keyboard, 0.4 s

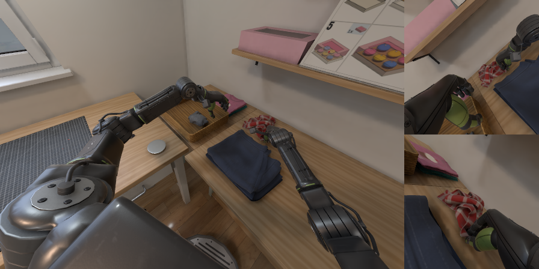R 350 554 497, 9 97 21, 40 -23 89, 0, tips 15 39 125, 19 53 126, 5 51 127, -12 47 121, -28 49 109. L 84 396 534, 24 96 14, -83 28 -48, 55, tips 15 -12 124, 21 -82 126, 4 -82 125, -12 -82 122, -28 -84 109. Base. Head 29 46. Camera 1432, 0 72 70, 100 0 0

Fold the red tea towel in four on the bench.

R> d3 r45 s2 i2 l1
